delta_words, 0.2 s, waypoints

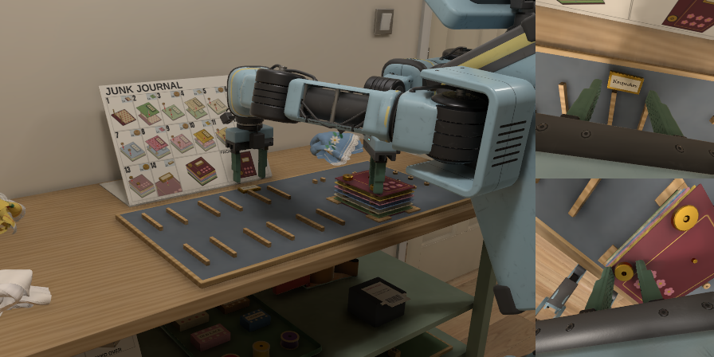R 255 430 1248, 0 100 0, -7 0 100, 32. L -34 460 1391, 1 100 -2, 84 0 54, 62. Base. Camera 514, 1 32 95, 100 -3 0

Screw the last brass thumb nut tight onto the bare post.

R near 1 tipaway 0 close 32 L right 0
